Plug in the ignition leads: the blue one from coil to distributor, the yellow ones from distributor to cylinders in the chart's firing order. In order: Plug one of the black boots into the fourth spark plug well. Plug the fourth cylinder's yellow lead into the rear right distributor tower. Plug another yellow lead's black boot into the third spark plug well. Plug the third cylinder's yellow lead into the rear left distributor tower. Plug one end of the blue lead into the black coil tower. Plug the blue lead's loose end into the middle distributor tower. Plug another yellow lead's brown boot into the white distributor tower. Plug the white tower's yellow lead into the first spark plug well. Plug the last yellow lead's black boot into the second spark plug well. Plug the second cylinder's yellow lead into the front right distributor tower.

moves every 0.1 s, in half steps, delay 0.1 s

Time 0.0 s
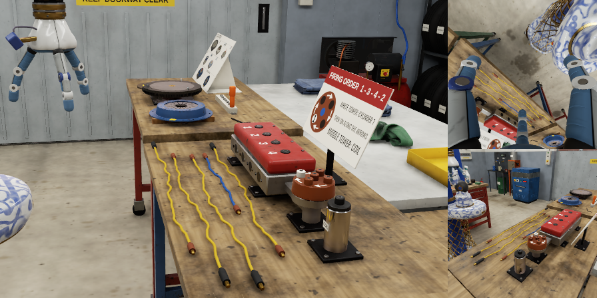C518 R422558507501600501446500584142t500418647i571541647m429541647e342507497

hold
R500494500
R500480500e500482500
R500466500e500464500
R500460500e500456500
R500464500e500460500
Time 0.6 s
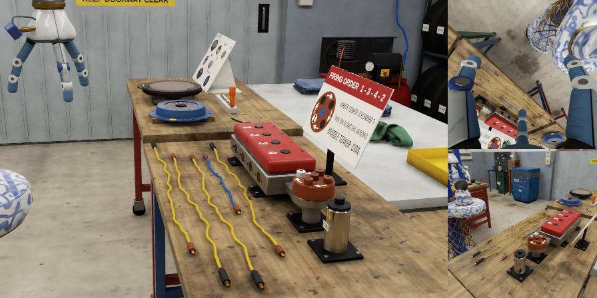C518 R422553507501600501446500584142t500418647i571541647m429541647e342503498

R500478500e500474500
hold
hold
hold
hold
hold
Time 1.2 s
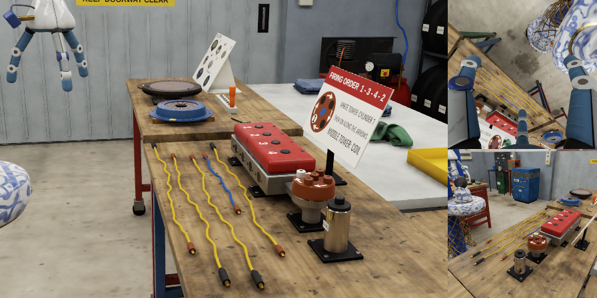C518 R422549507501600501446500584142t500418647i571541647m429541647e342498498

B503501498
B510504493
B517508487
B524511483
B531513478
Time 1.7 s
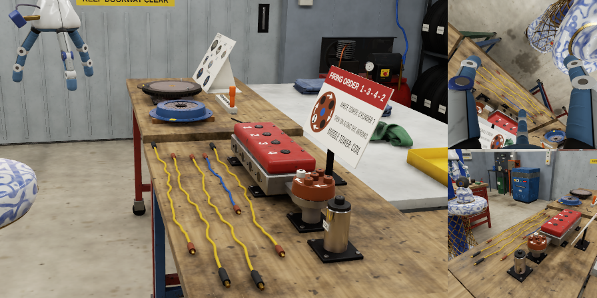C518 R424549509501600501448500586142t500418647i571541647m429541647e343498501

B536515474
B540517471
B544518469
B547519467
B549520465
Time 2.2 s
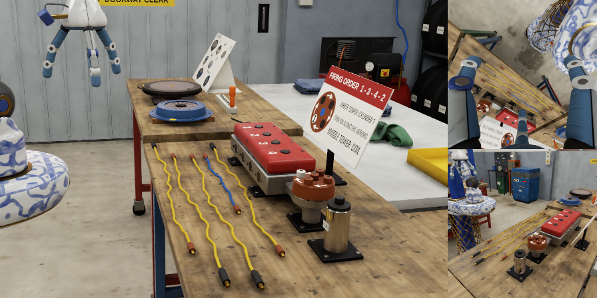C518 R436549519501600501458500591142t500418647i571541647m429541647e354498519

B549520465
B547520466
B545519468
B542517470
B538515473
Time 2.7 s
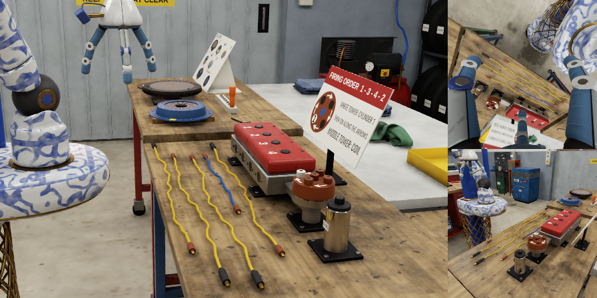C518 R452549530501600501470500595142t500418647i571541647m429541647e371498540

B532514476
B526512481
B520509486
B513505491
hold
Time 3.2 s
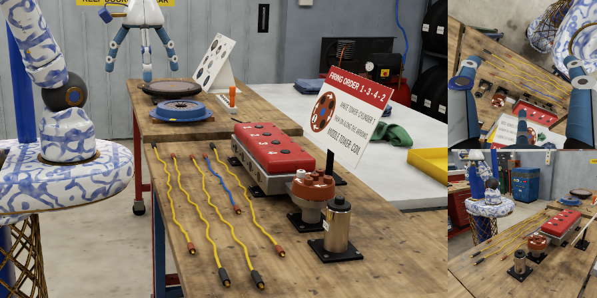C518 R462549535501600501477500597142t500418647i571541647m429541647e382498552

hold
hold
hold
hold
hold
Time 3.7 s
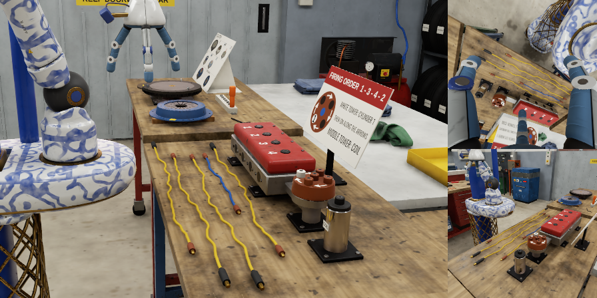C518 R462549534501600501478500597142t500418647i571541647m429541647e383498553

R509520493493500498500t500502500i498499500m502499500
R521542484488500497500t500508500i493496500m507496500
R525554480484500495500t500512500i490494500m510494500
R528556478481500495500t500511500i491495500m509495500
R527556476481500495500t500508500i491495500m509495500
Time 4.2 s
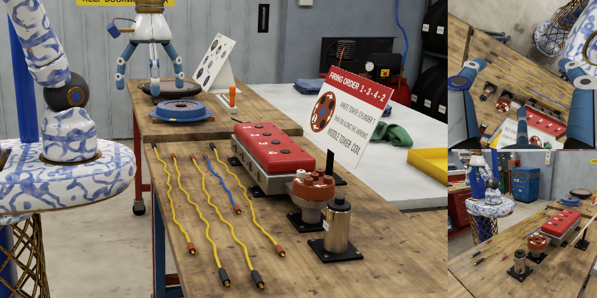C518 R466558530503600491478510597127t500428647i562536647m438536647e385497554

R528558478481498495500t500506500i491495500m509495500
R527558479481498495500t500505500i491495500m509495500
R527556479481500495500t500506500i491495500m509495500
R528556478481500495500t500507500i491495500m509495500
R528558478481500495500t500507500i491495500m509494500
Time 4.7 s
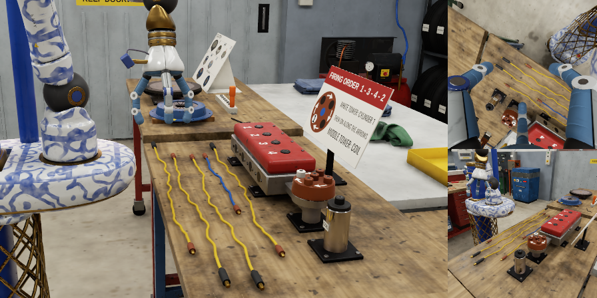C518 R474574524506596473478528594100t500439647i549528647m451528647e393494559

R527560479482500493500t500508500i490494500m510494500
R527560479482498493500t500508500i490494500m510494500
R527556479482500493500t500508500i490494500m510494500
R528552478481500495500t500508500i489494500m511494500
R530554474479500493500t500511500i489494500m511494500
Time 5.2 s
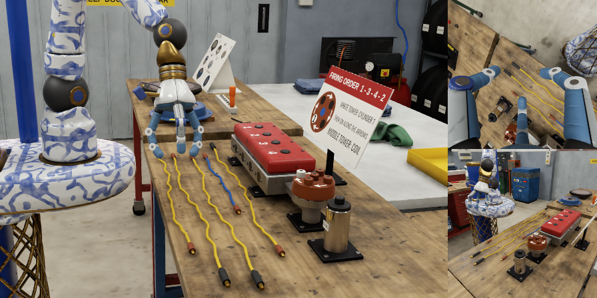C518 R482590517510590457479544587069t500451647i534520647m466520647e415490581

R526558472481500495500t500512499i489494499m511494499
R526558475481500495500t500513499i495497499m506497499
R528560478481500495500t500513500i496497500m504497500
R527560476482500493500t500508500i500499500m501500500
R527558476482500493500t500508497i486492495m514492495
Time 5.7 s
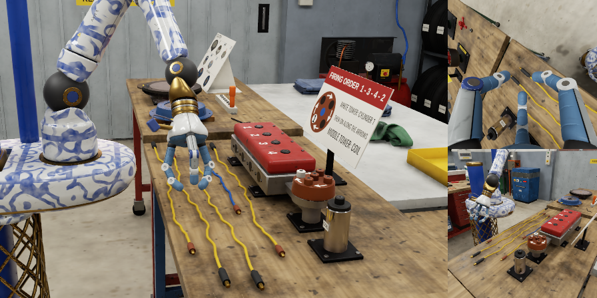C518 R490606510514580441482560578040t500470647i523513647m477513647e444501596

R527558476481500495500t500501500i498499500m501499500
R528558478481498495500t500505499i494497498m506496498
R526558478484498495500t500516494i484491491m516491491
R524560479484500495500t500501501i504502501m496503501
R519560485486500495500
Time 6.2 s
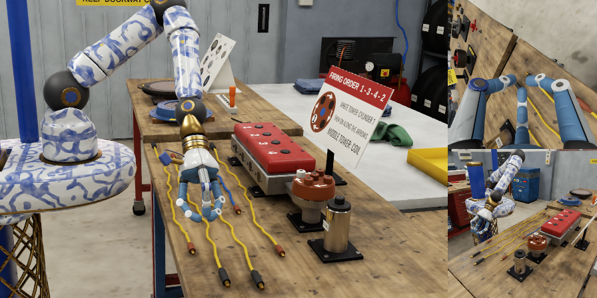C518 R497622503517569429484573567009t500483642i510505641m491505641e467523605

R511558491493500498500
R504554495497500500500
R500548497m498501501
R501530502
hold
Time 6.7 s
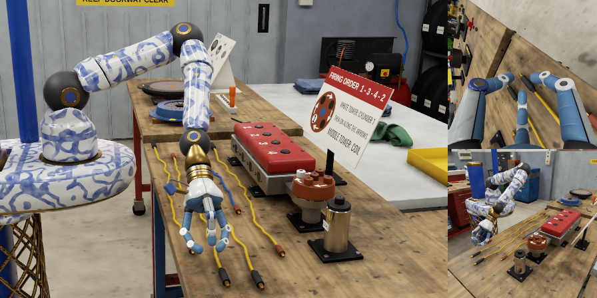C518 R500636501517564426485576563033t500476647i521512646m479513646e478543609

hold
Rt500501500i499500501m502499500
Rt500504499i496498499m505497498
Rt500501500i499500500m501499500
hold
hold
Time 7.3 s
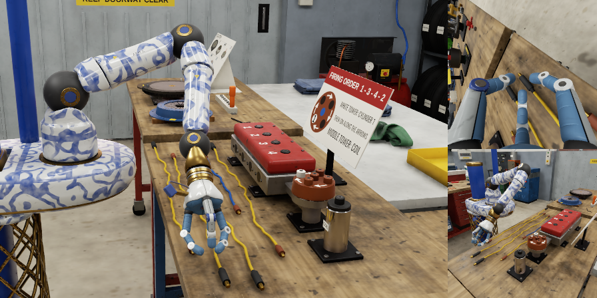C518 R500638501518565426485576563029t500478646i519511646m481511646e479544609

R515512491
R532526483
R534536482
R526536485
R517534492
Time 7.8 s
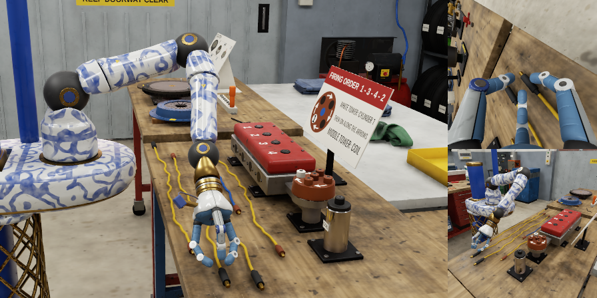C518 R505643498517565426485576563030t500477647i520512646m480512646e482549606

R508530497
R502528499
R500524500
R500516500
R502510499500498500500
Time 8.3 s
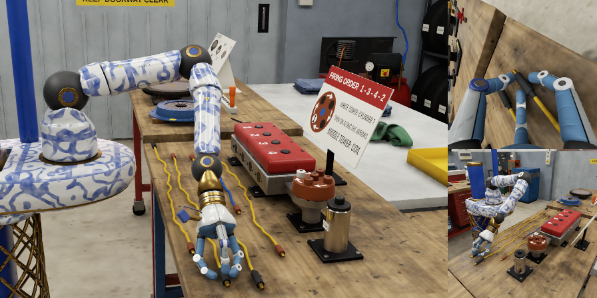C518 R507651497517564426485576563028t500477647i520508645m480507645e484557605

Ri500505502
Rm499507502
Rt500503500i499505502m501505502
R500508497t500502499i498504500m502504500
R502510496t500506497i493501498m507501498
Rt500510496i488498496m512498496
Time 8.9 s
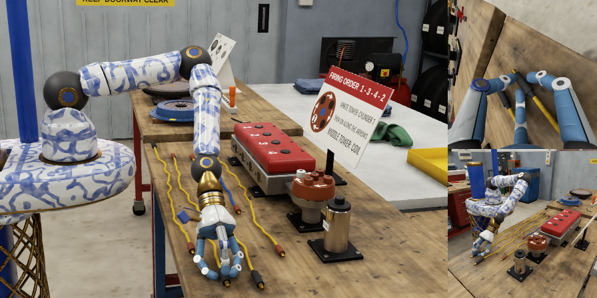C518 R507651497518564426485577563024t500479646i519506645m481506645e484558605

Rt500511496i486497495m514497495
Ri488498495
Ri488498495m512498495
hold
hold
R500476500
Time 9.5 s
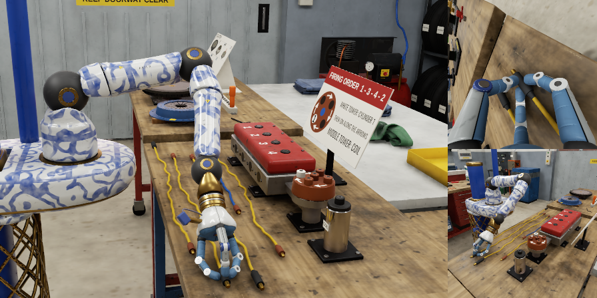C518 R507652497518564426485577562013t500485644i514503643m486503643e484559605

R501448502503502500500
R504424505508506501500t500504498i487497494m512497494
R505414509514510502500m513497494
R509414511521516504500t500503499
R512416516526522505500i487496493e448390442
